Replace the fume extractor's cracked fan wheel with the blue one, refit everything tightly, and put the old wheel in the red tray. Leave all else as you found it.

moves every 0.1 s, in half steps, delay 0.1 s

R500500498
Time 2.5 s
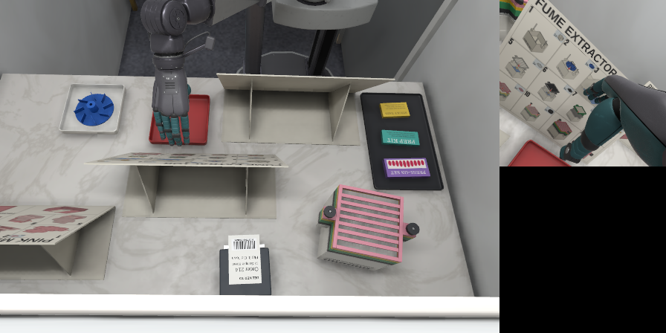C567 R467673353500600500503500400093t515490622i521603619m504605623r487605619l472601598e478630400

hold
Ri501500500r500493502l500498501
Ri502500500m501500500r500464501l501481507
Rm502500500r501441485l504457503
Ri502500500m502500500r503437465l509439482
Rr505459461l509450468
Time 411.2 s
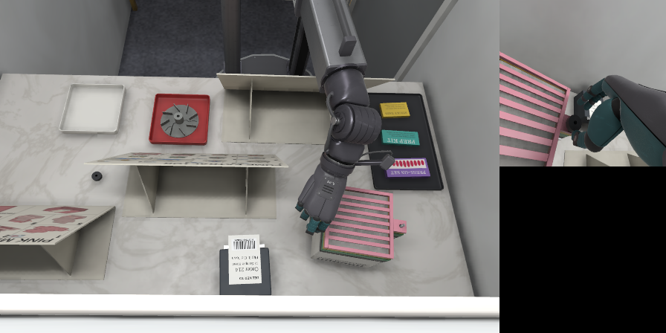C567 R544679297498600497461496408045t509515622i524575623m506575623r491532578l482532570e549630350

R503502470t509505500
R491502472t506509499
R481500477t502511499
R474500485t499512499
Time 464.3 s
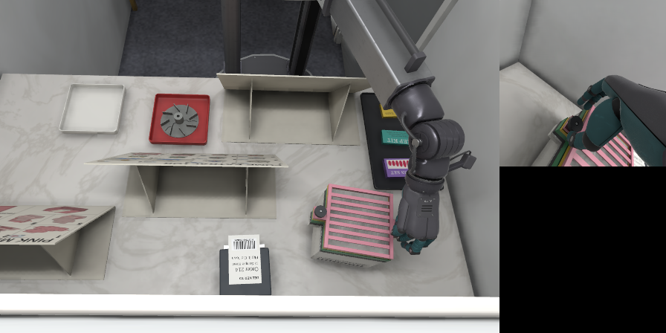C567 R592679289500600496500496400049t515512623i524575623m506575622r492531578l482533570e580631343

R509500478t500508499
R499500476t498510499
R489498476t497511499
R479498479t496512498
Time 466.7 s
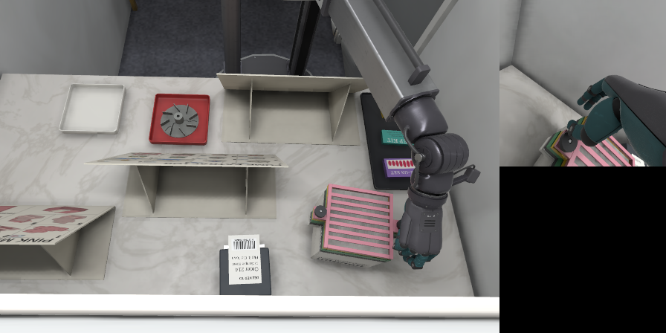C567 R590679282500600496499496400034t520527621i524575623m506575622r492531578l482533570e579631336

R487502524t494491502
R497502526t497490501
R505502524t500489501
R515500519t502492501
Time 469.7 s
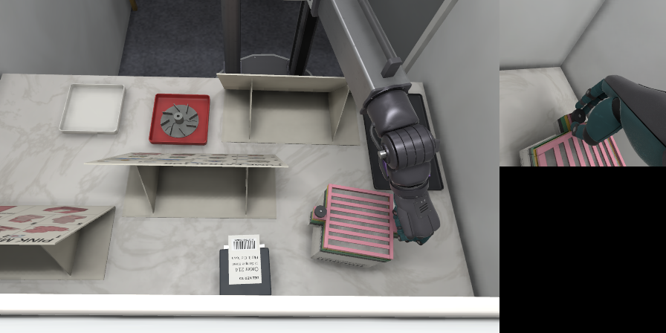C567 R591680293501600500552499414023t515527622i524565623m506565623r492531578l482533570e567630339

Rt501515496i499495499m500492498r500499496l501499496
R498500500500504500500t501512497i499496499l502499496
R498500500500526500500t501513496i499494498r500499496
R498500500500550500500t502515495i499493498m499493497r500499496l502500496
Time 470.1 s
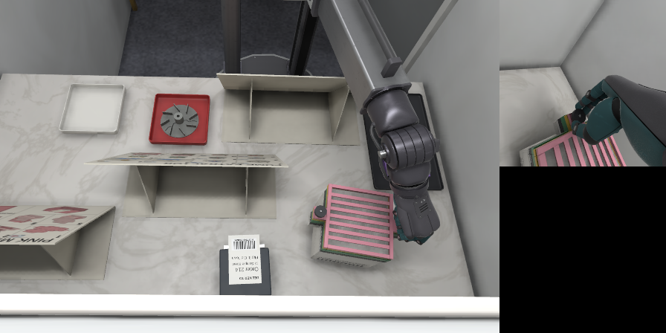C567 R591680293501600500551499414019t515530622i524564623m506563623r492530575l482532567e567630340

R498500500500562500500t503517494i499492498m499491497r500499496l501499496
R498498498500564500500t504519493i498491498m499490496r500499496
R498498498500564500500t504521492i498489497m500489495r500499496l500499496
R498498500500562500500t504522491m500489495r500499496l501500496
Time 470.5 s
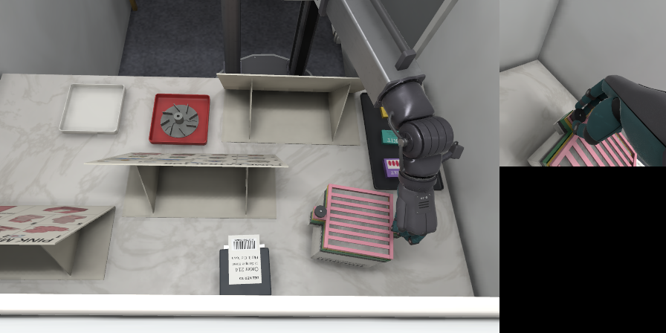C567 R591680293501600500511500401018t514530622i524564623m506563623r492529572l483531563e576630344

R498498500500564502500i498489497r500499496
R498498498500560502500r500499496l500500498
R498498498498538502500
Rt505522491r500500497l500500499
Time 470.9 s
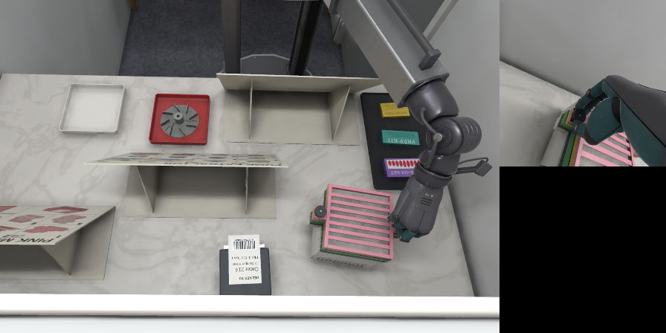C567 R591680293501600500466500406018t514530621i524564623m506563622r492528568l484531558e587630344

hold
Rt505520493i499490498m499490496r500500497
Rt504516494i499492498m499492497r500500498
Rt501506498i500497499m500497499r500500499
R498500498t500499500i499500500m501500500r500500501
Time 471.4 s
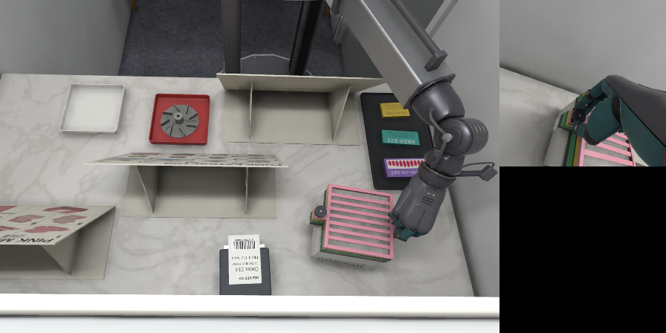C567 R591680293500600499461499408018t514530622i524563623m506563622r492528565l483531557e589630344

Ri499501500m501501500
R498498500i499501500m500501500
Rt500500499i500502500m500502500
Rt500498500i500503500m500503500
R498498500t501494500i500507500m500508500r500500503l500500503
R498492502t501490500i500510500m500510500l499500508
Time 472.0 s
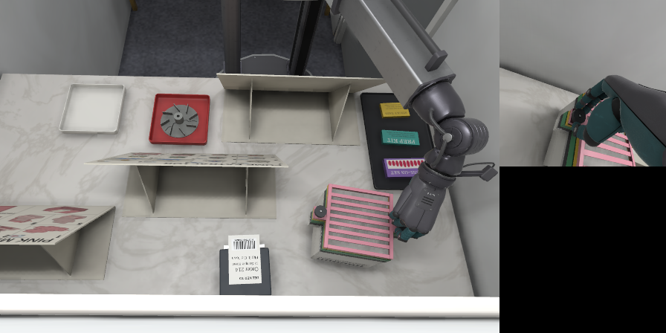C567 R591680293500600499461499408024t513527621i523566623m506566623r492528566l483531557e589630344

R494470510t501489500i500512500m500512500r499502507l499500506
R489448526t501489500i500513500m500512500r499502506l499502509
R482442551t501491500i500510500m500510500
R477448575r500501503l500501506
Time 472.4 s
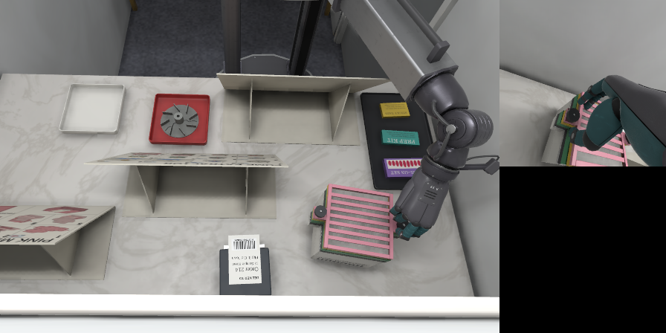C567 R590674295500600499461499408048t514516622i523579623m506579623r492529573l482531564e588625347

R475458587r500501503l500501504
R471464593l500501502
R471466593l500501502
R473468589
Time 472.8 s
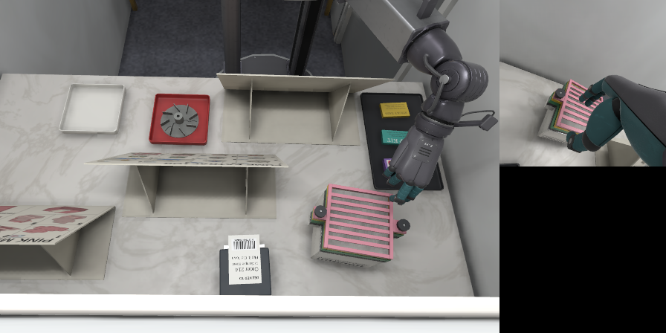C567 R585664314500600498461499408059t515511622i523585623m506585623r492531577l482532570e583617365

R478472573
R482478557
R489488532
hold
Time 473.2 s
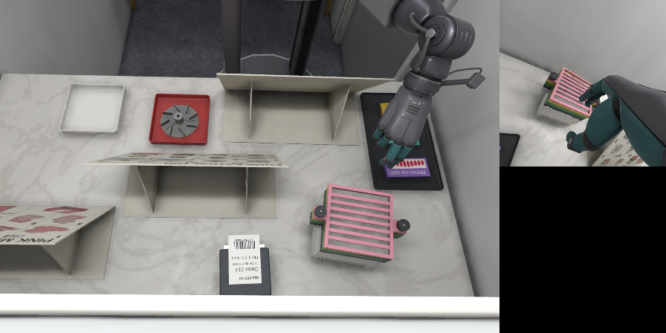C567 R581658330500600498461499408059t515511622i523585623m506585623r492531578l482532570e578612381

hold
hold
hold
hold
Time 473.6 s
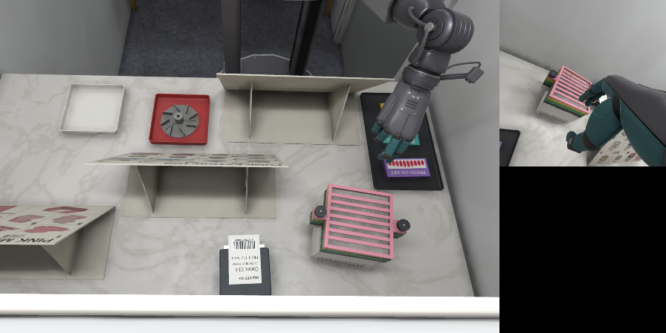C567 R580658331500600499461499408059t515511622i523585623m506585623r492531578l482532570e578612382

hold
hold
hold
hold
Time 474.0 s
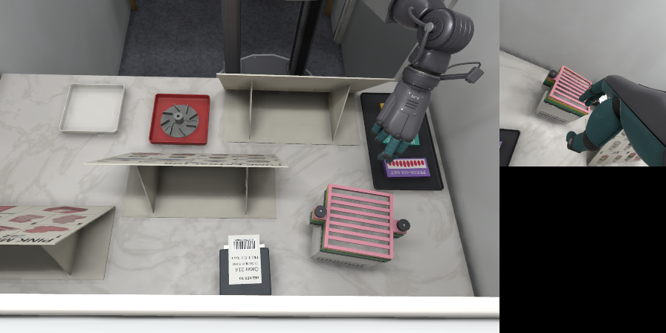C567 R580658332500600499461499408059t515511622i523585623m506585623r492531578l482532570e578612382

hold
hold
hold
hold
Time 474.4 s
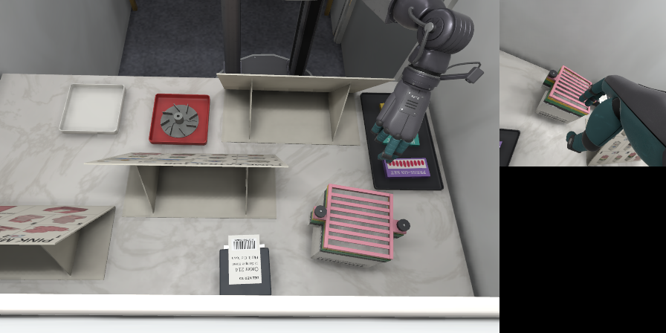C567 R580658332500600499461499408059t515511622i523585623m506585623r492531578l482532570e578612382

done
